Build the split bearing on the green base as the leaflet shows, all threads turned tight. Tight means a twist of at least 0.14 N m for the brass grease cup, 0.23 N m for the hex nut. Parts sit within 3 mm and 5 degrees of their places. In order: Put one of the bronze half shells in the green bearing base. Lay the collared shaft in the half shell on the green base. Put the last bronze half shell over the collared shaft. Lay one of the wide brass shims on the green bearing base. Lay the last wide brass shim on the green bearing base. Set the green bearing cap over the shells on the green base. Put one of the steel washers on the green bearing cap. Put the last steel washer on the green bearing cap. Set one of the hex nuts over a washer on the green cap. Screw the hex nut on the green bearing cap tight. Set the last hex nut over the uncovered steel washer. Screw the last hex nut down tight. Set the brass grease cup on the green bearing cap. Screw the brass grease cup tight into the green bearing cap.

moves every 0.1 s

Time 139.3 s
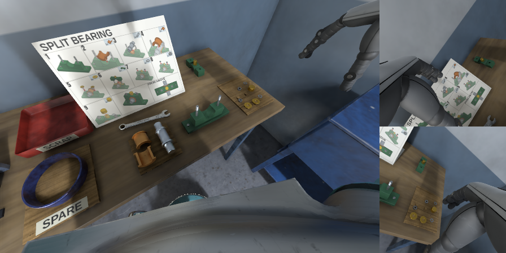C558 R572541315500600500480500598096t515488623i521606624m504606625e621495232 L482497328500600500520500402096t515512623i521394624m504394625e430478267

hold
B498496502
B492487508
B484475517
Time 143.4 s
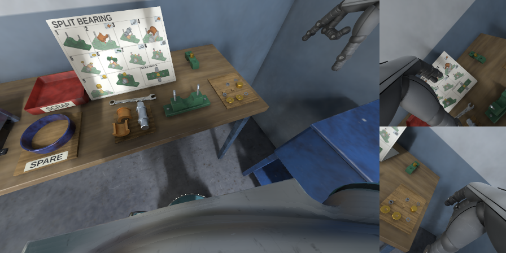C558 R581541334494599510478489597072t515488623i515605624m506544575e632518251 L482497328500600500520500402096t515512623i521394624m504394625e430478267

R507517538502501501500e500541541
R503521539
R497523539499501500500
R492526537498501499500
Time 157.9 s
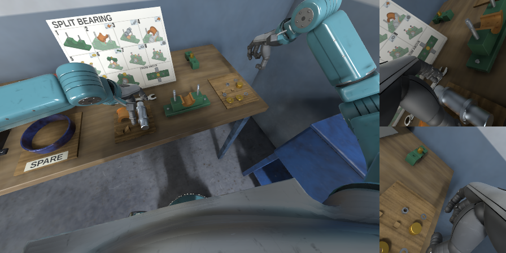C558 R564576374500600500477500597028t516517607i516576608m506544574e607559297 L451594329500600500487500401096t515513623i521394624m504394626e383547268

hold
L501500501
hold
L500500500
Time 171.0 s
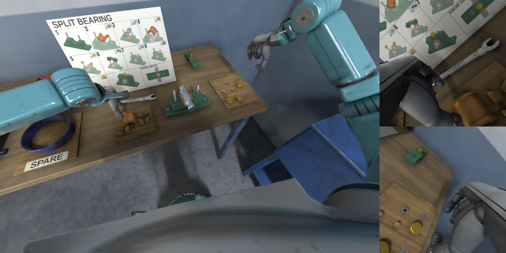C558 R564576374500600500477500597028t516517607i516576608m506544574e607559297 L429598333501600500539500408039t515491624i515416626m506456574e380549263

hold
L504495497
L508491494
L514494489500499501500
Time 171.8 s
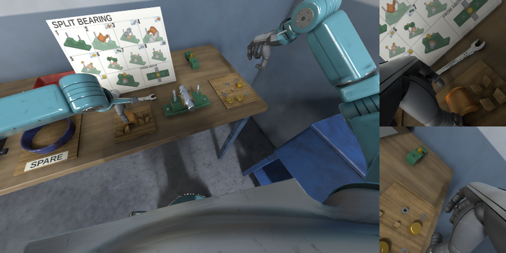C558 R564576374500600500477500597028t516517607i516576608m506544574e607559297 L436598327500600501540501408039t515491624i515416626m506456574e383550266

hold
hold
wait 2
L500501500
hold
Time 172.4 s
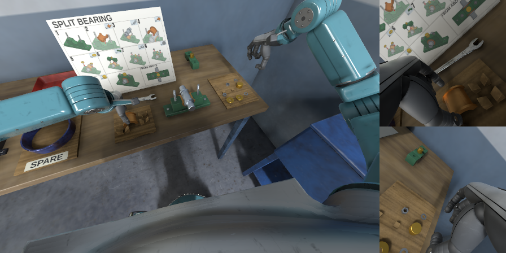C558 R564576374500600500477500597028t516517607i516576608m506544574e607559297 L436598326500600500540500408039t515491624i515416626m506456574e383550266

hold
hold
L500505501e500498501
L500509501
L500509500
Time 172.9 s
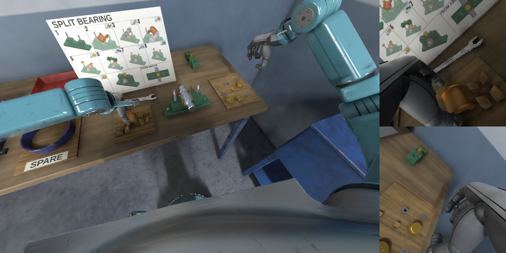C558 R564576374500600500477500597028t516517607i516576608m506544574e607559297 L436600327499600500540500408039t515491624i515416626m506456574e383550266

L500508499
hold
hold
hold
Lt500495500i500505500
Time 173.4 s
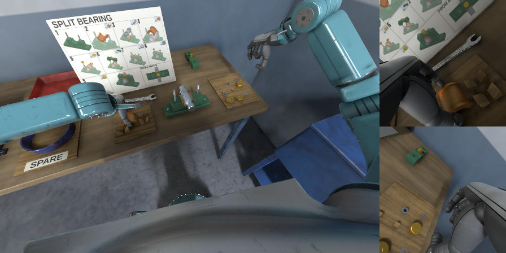C558 R564576374500600500477500597028t516517607i516576608m506544574e607559297 L436602326500600500540500408039t516491624i515416626m506456574e383551266

Lt500489500i500510500
Lt499497500i500502500
Lt500491499i501508499m500500498
Lt500486498i501514498m500500497
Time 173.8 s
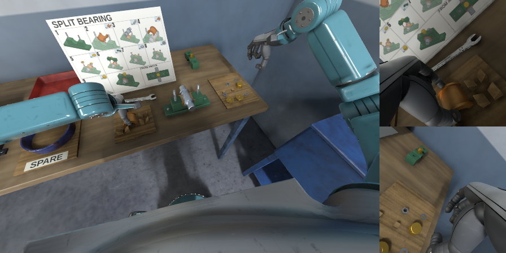C558 R564576374500600500477500597028t516517607i516576608m506544574e607559297 L436602326500600500540500408030t515484624i515422626m506456574e383551266

Lt501483497i502517497m500500497
Lm500500497
Lt502481496i502519496m500500497
L500500501m500500497
Lm500500497
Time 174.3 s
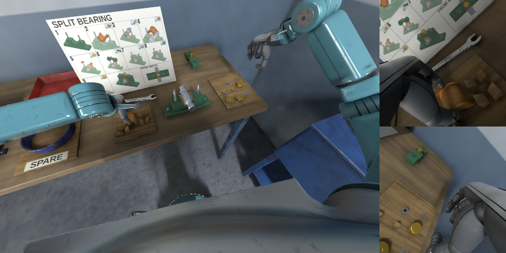C558 R564576374500600500477500597028t516517607i516576608m506544574e607559297 L436602326500600500540500408027t515482624i516424625m506456569e383551266

L500500500
L500494500m500500497
L501483500
L508471503m500500497
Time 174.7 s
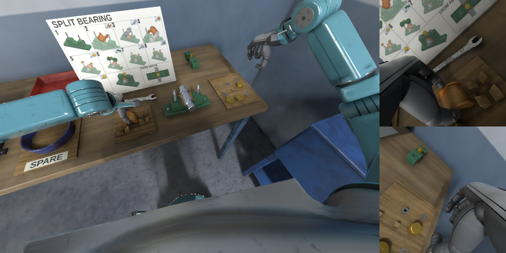C558 R564576374500600500477500597028t516517607i516576608m506544574e607559296 L436600326500600500540500408027t516482624i516424625m506456565e383550266

L520464507501501500500
L532463511502501501500
L541467513502501501500m500499499e531484532
L545472514503501501500e537484533
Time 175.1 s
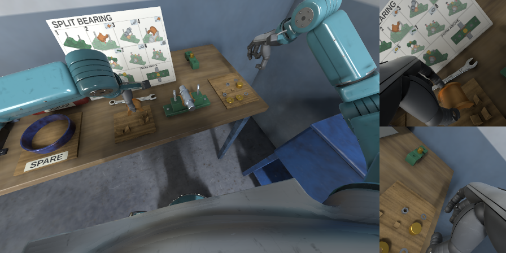C558 R564576374500600500477500597028t516517607i516576608m506544574e607559297 L448585331499600502539503408028t516482624i516424625m506456563e392544276

L546474515503501501500e540486530
L547476516503501501500e543488527
L548479516504501501500e545488524
L550486516504501501500e547483521
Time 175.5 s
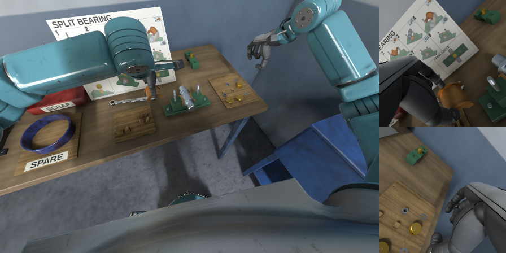C558 R564576374500600500477500597028t516517607i516576608m506544574e607559297 L466576337498600506538507408028t516482624i516424625m506455563e410539288

L551491517504501502500e548480517
L549496517504502501500e547486512
L546501515504502501500
L537509512
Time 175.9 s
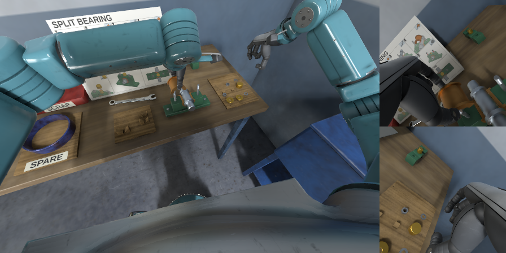C558 R564576374500600500477500597028t516517607i516576608m506544574e607559297 L489573345495599512536513408028t516482624i516424625m506455563e430533294

L524520508
L512524504501500500500
L504522501
L501516500
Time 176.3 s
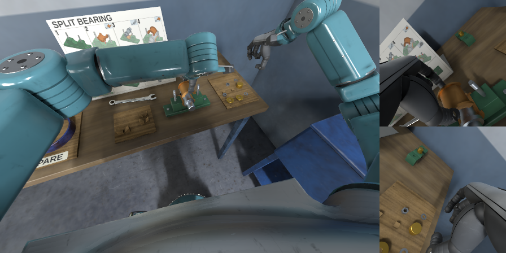C558 R564576374500600500477500597028t516517607i516576608m506544574e607559296 L496582347494599513536515408028t516482624i516424625m506455563e438538295

L499508500
hold
hold
hold
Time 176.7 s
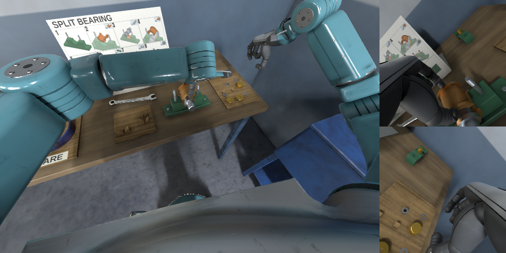C558 R564576374500600500477500597028t516517607i516576608m506544574e607559297 L496584347495599514536515408028t516482624i516424625m506455563e437540295

L500499499500501500500
L500500499500502500500
L500501500
L500503500
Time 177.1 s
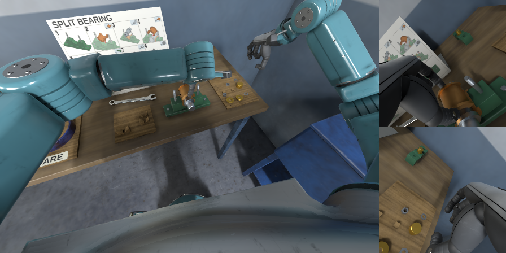C558 R564576374500600500477500597028t516517607i516576608m506544574e607559297 L496585347495599514534515407028t516482624i516424625m506455563e437540295

L500504500
L500505499
L501504499
L501502498
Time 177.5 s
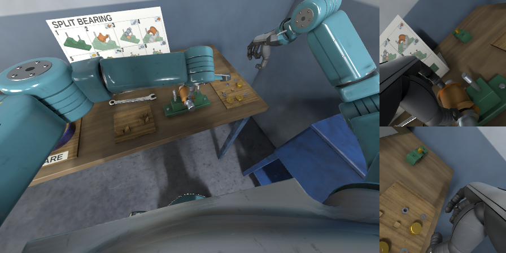C558 R564576374500600500477500597028t516517607i516576608m506544574e607559297 L496587347495599514534515407028t516482624i516424625m506455563e437541295

L501500498
L500499499498500499500e498496500
L499500501495500498500
L499502503491500497500
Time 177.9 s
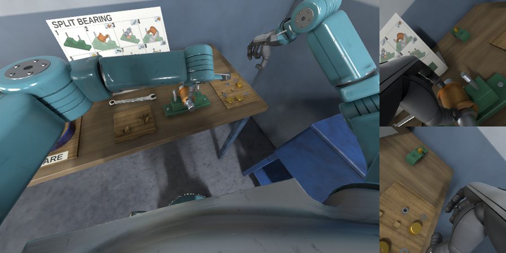C558 R564576374500600500477500597028t516517607i516576608m506544574e607559297 L496587347496599512534512407028t516482624i516424625m506455563e437540295

L499504504491500496500
L499504503494500497500
L499503502497500499500
L499502501
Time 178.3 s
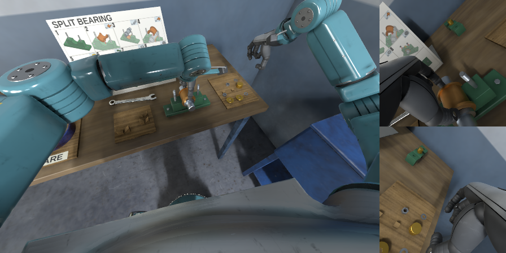C558 R564576374500600500477500597028t516517607i516576608m506544574e607559296 L496589348500600500534500406028t516482624i516424625m506455563e437542294

L500501501
hold
L500501500
hold
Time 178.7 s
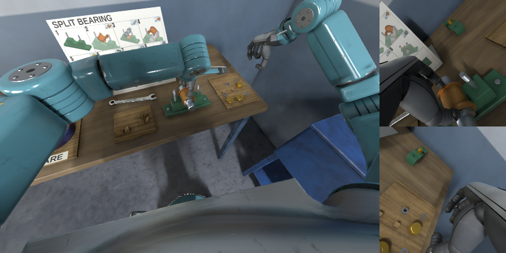C558 R564576374500600500477500597028t516517607i516576608m506544574e607559297 L496589348500600500534500406028t516482624i516424625m506455563e437542294

hold
L500499500
hold
hold
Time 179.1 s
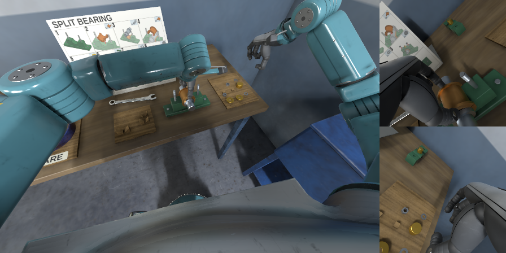C558 R564576374500600500477500597028t516517607i516576608m506544574e607559296 L496589348500600500534500406028t516482624i516424625m506455563e437542294

hold
L500500500t501487498i501513498
Lt500496500i500504500
Lt500501500i500499500
Lt500501500i500499500
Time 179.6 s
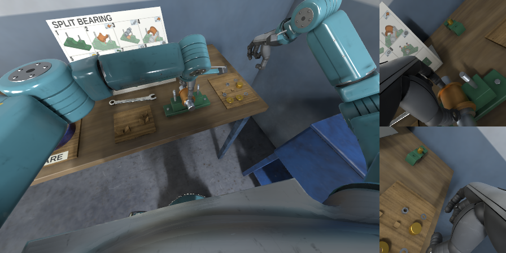C558 R564576374500600500477500597028t516517607i516576608m506544574e607559297 L496589348500600501534501406030t516484624i515423626m506455563e437542295

Lt500501500i500498500
Lt500502500i500498500
Lt500504500i500496500
Li500497500m500500501
Lm500501505
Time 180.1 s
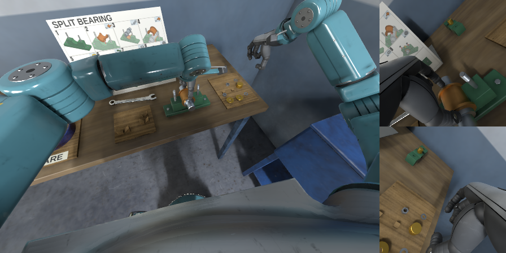C558 R564576374500600500477500597028t516517607i516576608m506544574e607559297 L496589348500600501534501406036t516488624i515418626m506455563e437542294

Lm500502507
R500499499 L500498500t500503500i500498500m500501507
R498497495500499500500 L500490500m500500506
R496499490 L498480499
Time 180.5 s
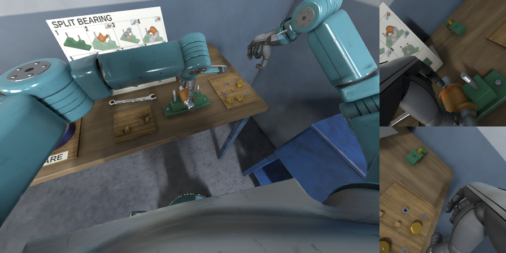C558 R563576373500600500476500597028t516517607i516576608m506544574e607559296 L496587348500600501534501406038t515490624i515416626m506457572e437541294

R493517483500499500500 L487472495500502500500e485475500
R491536478 L475471490499504500500m500500501e469472497
R490545475499498500500 L462479486499505500500e454483492
R490545477 L455488484500507500500m500500501
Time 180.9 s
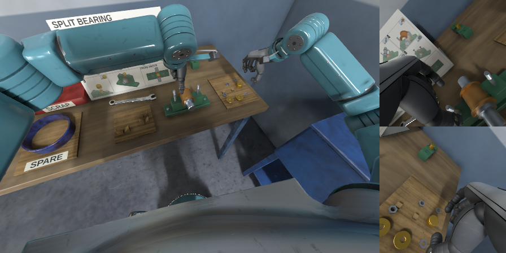C558 R560588365500600500474500597028t516517607i516576608m506544574e612563289 L486576344500600500530500405040t516491624i515416626m506457574e425532293

R493541482 L452492484500507500500
R495534487500499501500 L451493483499507500500
R497527493 L452493482499507500500
R499520497 L452493482499507500500
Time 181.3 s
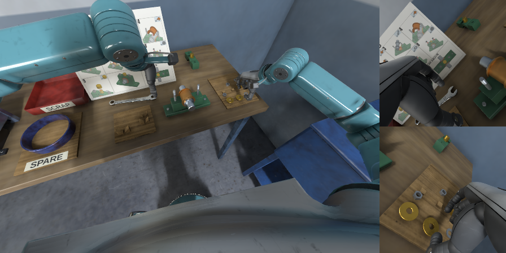C558 R558603359499600500473500596028t516517607i516576608m506544574e614568283 L465573337500600501519501402040t516491624i515416626m506457574e402532284

R500511499 L452493483499507500500
R500504500 L451493483499507501500
L452493483500506501500
L453493483500506500500
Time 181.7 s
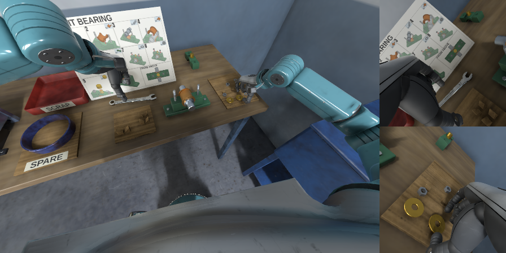C558 R557606358499600500473500596028t516517607i516576608m506544574e614569283 L447570330500600500510500401040t516491624i515416626m506457574e383533269

L455493484499506500500
L460494486499506500500
L470496490500505500500
L480497493500503500500
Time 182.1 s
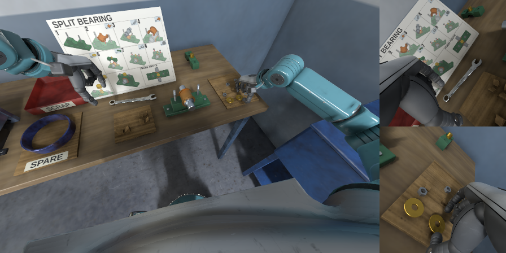C558 R557606358499600500473500596028t516517607i516576608m506544574e614569283 L428567323500600500500500400040t516491624i515416626m506457574e373534252

L490498497
hold
L500500500
hold
R500501500
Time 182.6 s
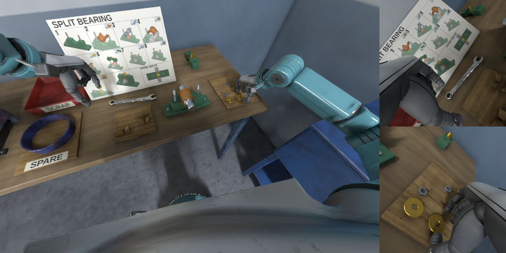C558 R557606358499600500473500596028t516517607i516576608m506544574e614569283 L425567322500600500500500400040t516491624i515416626m506457574e371534250

R500504500
R500508500500500499500
R500509500
R500507500
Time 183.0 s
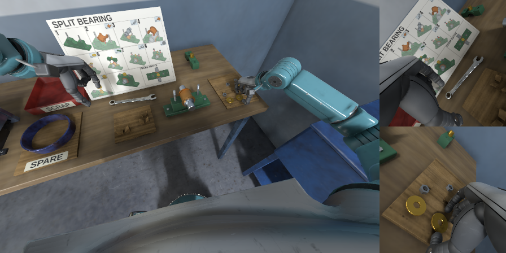C558 R557609359500600500473500596028t516517607i516576608m506544574e614570282 L425567322500600500500500400040t516491624i515416626m506457574e371534250

R500504500
hold
hold
Rt500503500i500496500
